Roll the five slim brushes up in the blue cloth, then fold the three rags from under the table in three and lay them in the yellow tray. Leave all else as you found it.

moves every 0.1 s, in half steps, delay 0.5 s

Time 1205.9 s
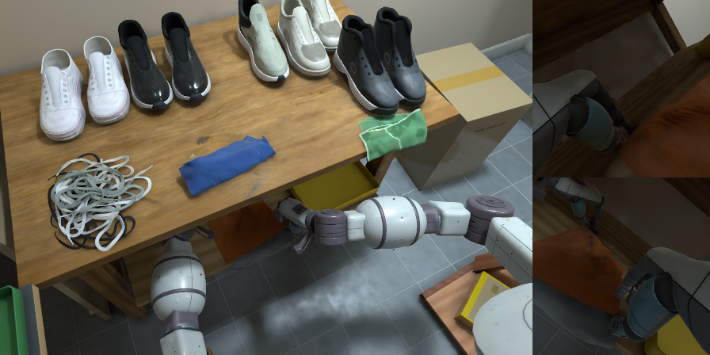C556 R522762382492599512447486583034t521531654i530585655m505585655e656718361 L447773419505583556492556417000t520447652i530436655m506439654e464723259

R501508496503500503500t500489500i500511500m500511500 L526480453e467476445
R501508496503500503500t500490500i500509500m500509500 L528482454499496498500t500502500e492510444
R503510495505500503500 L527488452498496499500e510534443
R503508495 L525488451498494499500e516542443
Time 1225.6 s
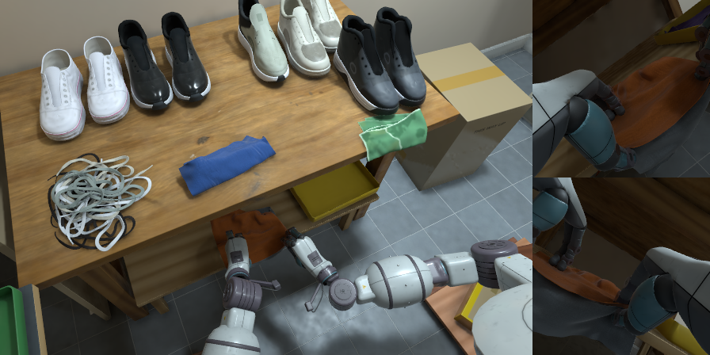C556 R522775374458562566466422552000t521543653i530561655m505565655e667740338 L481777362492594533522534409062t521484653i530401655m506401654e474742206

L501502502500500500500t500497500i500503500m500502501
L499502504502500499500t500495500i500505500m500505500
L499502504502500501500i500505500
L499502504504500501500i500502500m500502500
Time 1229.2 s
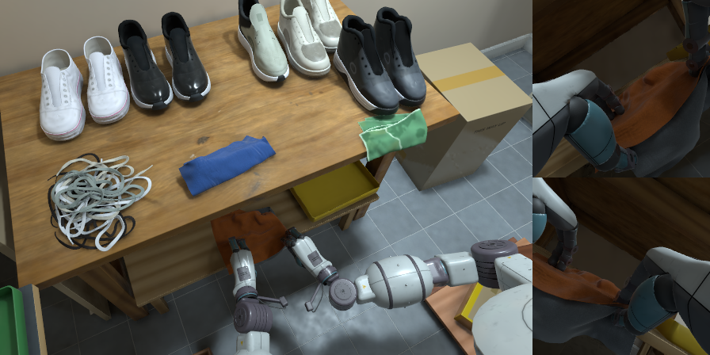C556 R522775374458562566466422552000t521543653i530561655m505565655e667740338 L483780361483580557523560423066t521485654i530399655m506399654e497755195

L499502504509500503500t500496500i500504500m500504500
L499502504514500504500t500492500i500508500m500508500
L497502505514500504500t500490500i500510500m500510500
L499506504514500504500t500489500i500511500m500511500
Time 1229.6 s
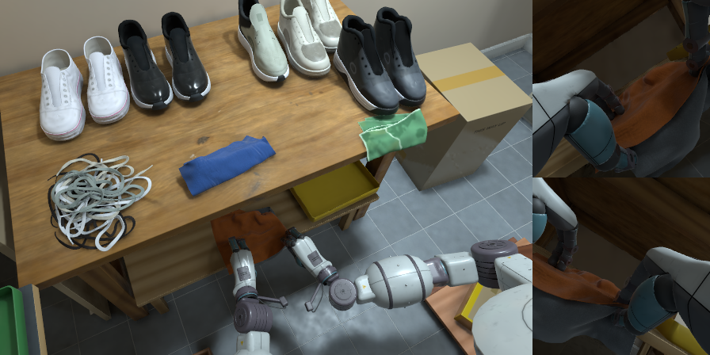C556 R522775374458562566466422552000t521543653i530561655m505565655e667740338 L483780361483580557523560423066t521485654i530399655m506399654e498755195

L499504504516500506500t500489500i500511500m500511500
L499506502516500506500t500491500i500506500m500505500
L499508504516500506500t500499499i500502499m500501499
L498508507519498507500t501491498i500508498m500504499
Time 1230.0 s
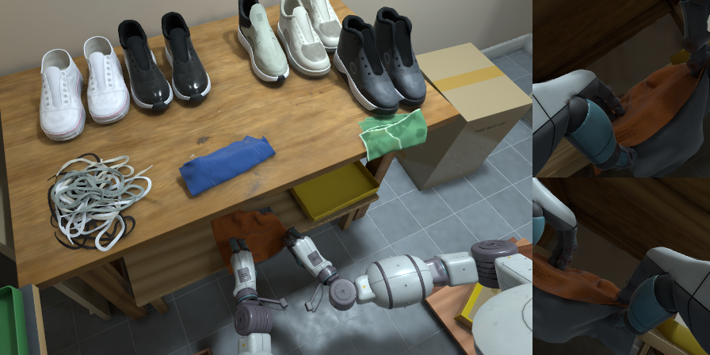C556 R522775374458562566466422552000t521543653i530561655m505565655e667740338 L482780362481574564521567429052t521478654i530407655m506406654e505758194

L498506507521498506500t501484496i500512497m500507498
L498506507523500506500t501480496i500514498m500507499
L498506507521500506500i500512497
L498502507509498503500
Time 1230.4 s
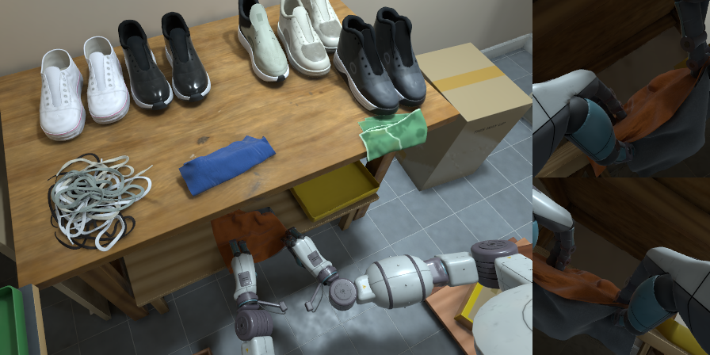C556 R522775374458562566466422552000t521543653i530561655m505565655e667740338 L482780363479565573518576437041t521473654i530413655m506412655e518763195

L497496509495498497500m500503499
L497492509486500496500t502485497i499510498
L497490509484500496500
L498492507489500497500
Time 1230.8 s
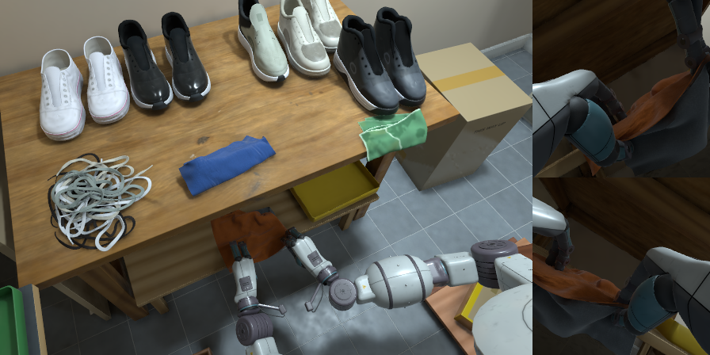C556 R522775374458562566466422552000t521543653i530561655m505565655e667740338 L482780364476553581515585449032t521469652i530418654m506417654e532766198

L498494507493500498500
hold
hold
hold
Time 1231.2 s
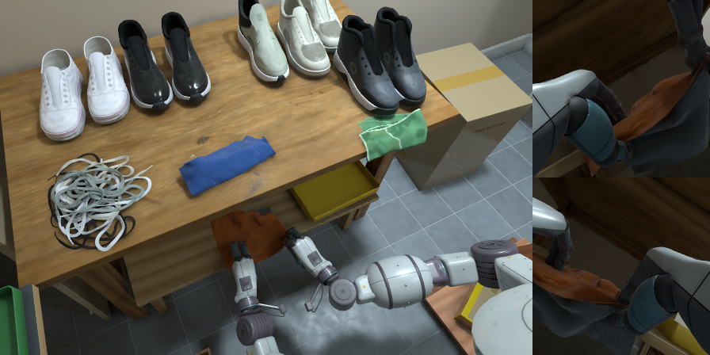C556 R522775374458562566466422552000t521543653i530561655m505565655e667740338 L482780364476555580516583447032t521471653i530419654m506418653e533766199

hold
hold
hold
hold
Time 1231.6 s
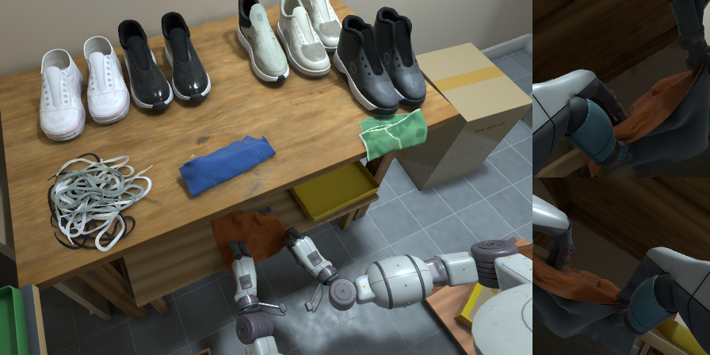C556 R522775374458562566466422552000t521543653i530561655m505565655e667740338 L482779364476557578516582445033t521472653i529419654m505418653e529766198

hold
hold
hold
L499494504502500501500
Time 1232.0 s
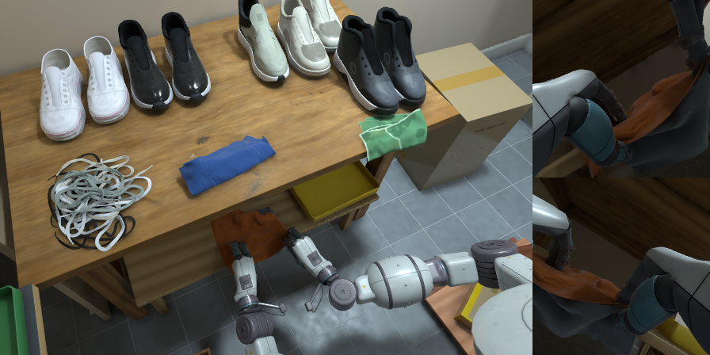C556 R522775374458562566466422552000t521543653i530561655m505565655e667740338 L482779364476557578516582445033t521472653i529419654m505418653e529766198

L501494502511500503500
L500492500516500504500i500509498
L501492498514500504500t502481496m500502500
L503492497i500508498
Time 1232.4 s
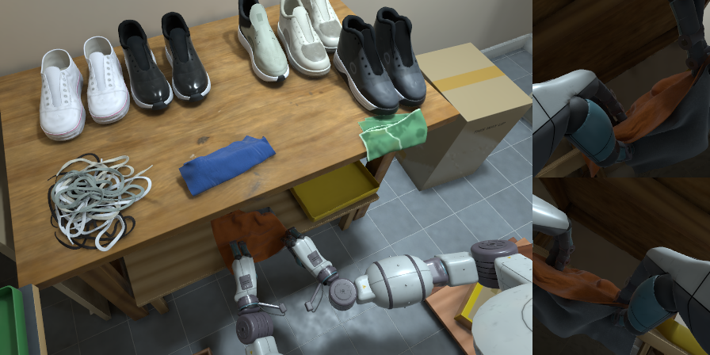C556 R522775374458562566466422552000t521543653i530561655m505565655e667740338 L482779364476557578516582445033t521472653i529419654m505418653e529766198

L503490495t502482496m500502500
L504490493496500499500
L505490490493500498500t502484497i500505499
L507488488491500497500t501486497i500504499m501500500
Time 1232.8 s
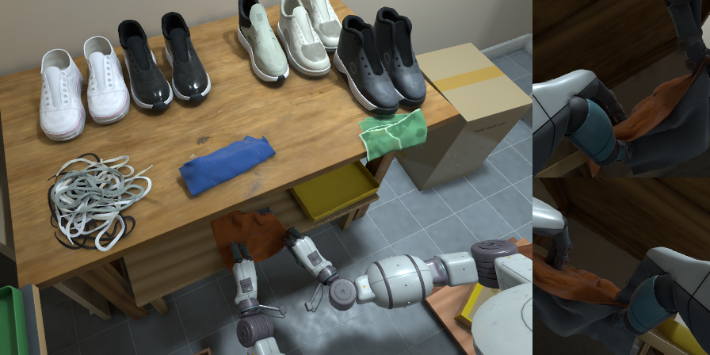C556 R522775374458562566466422552000t521543653i530561655m505565655e667740338 L482779364475548584514588454028t521470653i529422654m506420653e539767201

L507488488491500497500t501488498i500503499m500499500
L505488488491500497500t501489499i500502500m500499501
L505488490491500498500t501491499i500501500m500499501
L505490490493500498500t501494499i500498501m500498501
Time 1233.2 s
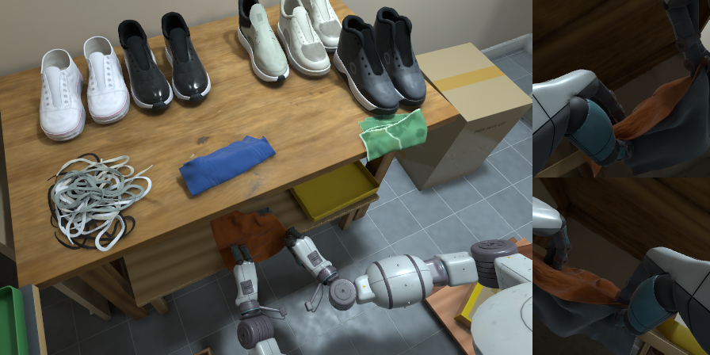C556 R522775374458562566466422552000t521543653i530561655m505565655e667740338 L482779363475548584514588454028t521470653i529423654m506422653e540767201

L503490491493500498500
L502490493493500498500
L501492498495500497500t500492499i500496500m500498500
L500492500495500497500t500490499
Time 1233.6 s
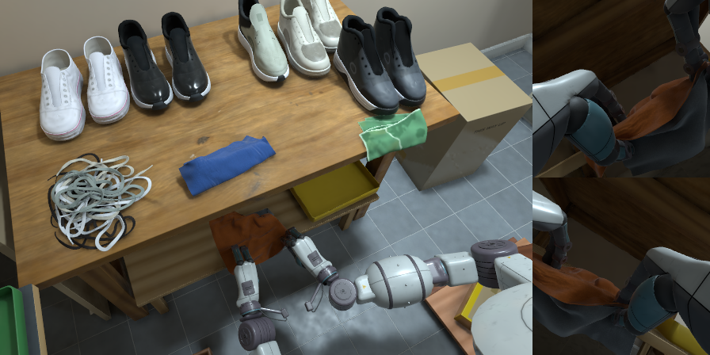C556 R522775374458562566466422552000t521543653i530561655m505565655e667740338 L483779361476553581515585449030t521473654i529423654m506421654e537766197

L500492500496500499500t500489498
Lt500487498
Lt500486497
Lt500486497
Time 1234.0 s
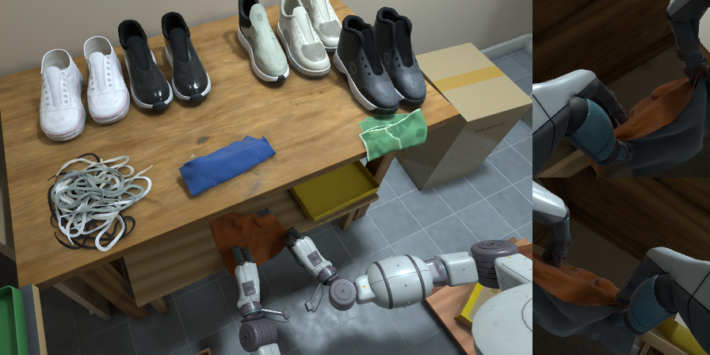C556 R522775374458562566466422552000t521543653i530561655m505565655e667740338 L484777359476557579517582446034t522474654i529421654m506419654e531765193

Lt500486497
Lt500486498
Lt500486498
L497500503500500500500t500495499i500502500m500502500
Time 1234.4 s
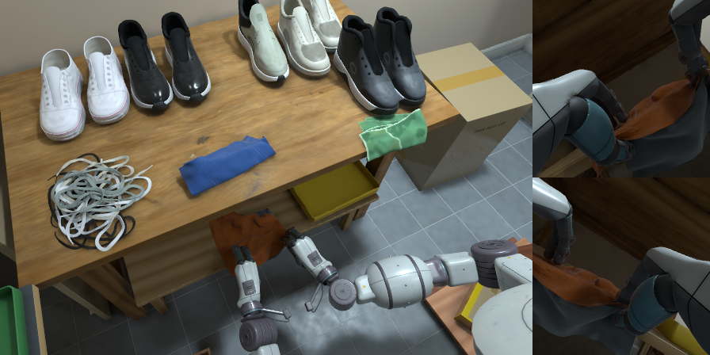C556 R522775374458562566466422552000t521543653i530561655m505565655e667740338 L484776359477559577517581444034t521472654i529418654m506417654e529764191

Lt500499499i500504500m500504500
L499500502498500501500
L499502502496500499500t500498500i500504500m500504500
L498502501t500499500i500504500m500504500
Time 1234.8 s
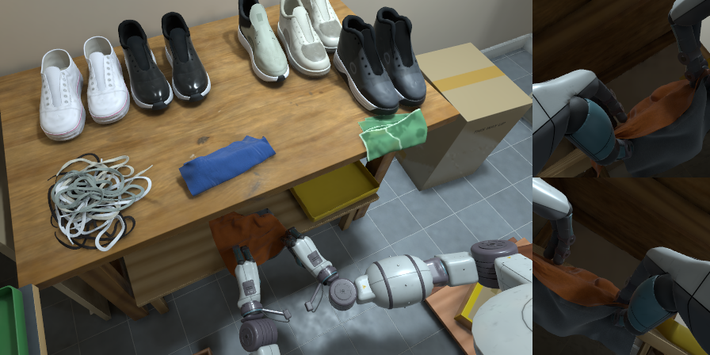C556 R522775374458562566466422552000t521543653i530561655m505565655e667740338 L485776358477559577517581444031t521469653i529418654m506417654e529764191

L499504498498500499500i500504500m500504500
L502506499498500499500t500495499i500501500m499500500
L502506499496500499500t500489498i500504498m500501499
Lt500497500i500501500m500502500
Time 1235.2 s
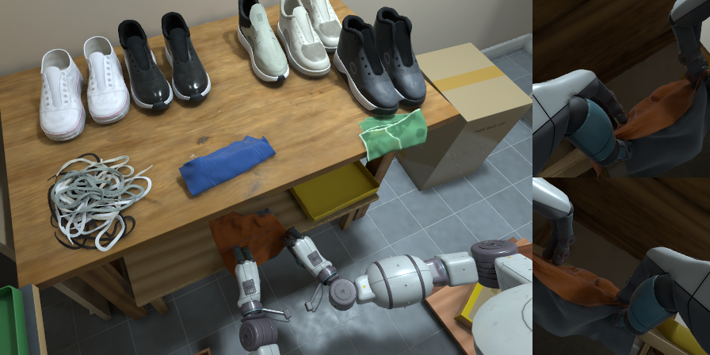C556 R522775374458562566466422552000t521543653i530561655m505565655e667740338 L485776359477560576517580442029t521470653i529422654m506421654e527764191

Lt500496501
L500500500t500496501m500501501
Lt500495500
Lt500493499
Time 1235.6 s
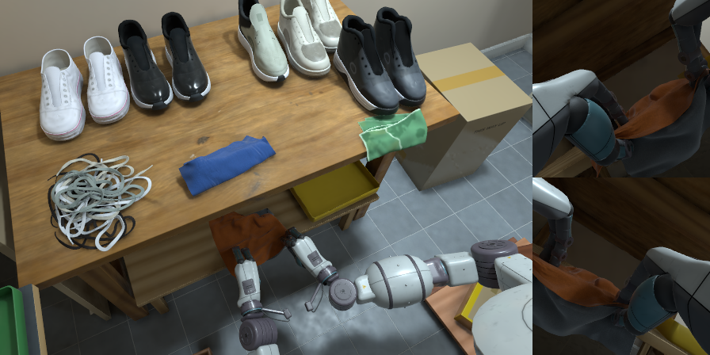C556 R522775374458562566466422552000t521543653i530561655m505565655e667740338 L485777358477562575518578441023t522468653i529425654m505424654e525763190

Lt500491498i500504499m500503499
Lt501485496i500508497m500505498
Lt501482495i500510497m500506498
Lt501486496i500506498m500504499
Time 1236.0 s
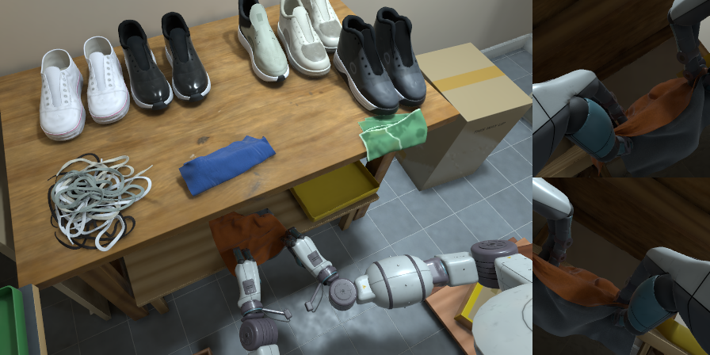C556 R522775374458562566466422552000t521543653i530561655m505565655e667740338 L485777358477563574518578440017t522464654i529426654m506426655e524763190

Lt500493498i500501500m500501500
Lt500497500i500499501
hold
hold
